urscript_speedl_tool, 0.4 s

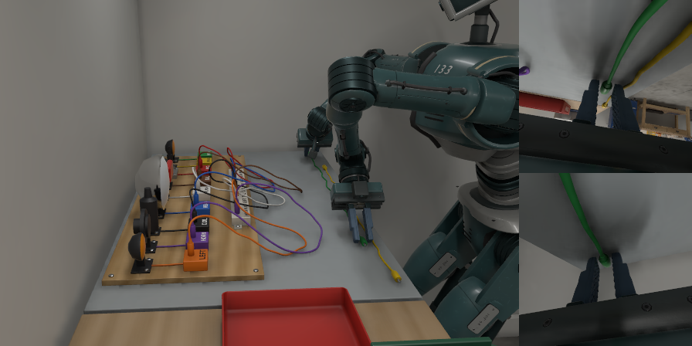R 173 479 1733, -5 70 71, -100 0 -7, 18. L 223 479 1050, 5 70 -71, 100 0 7, 18. Base. Camera 494, 0 30 95, 100 0 0

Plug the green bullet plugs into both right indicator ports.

speedl(in_tool([-0.001, -0.002, -0.001, 0.00, -0.02, 0.00]), a=5) # right
rq_move(254) # right
speedl(in_tool([-0.003, 0.000, -0.002, 0.01, 0.01, -0.01]), a=5) # left
rq_move(255) # left
set_base([0.000, 0.000, 0.000])
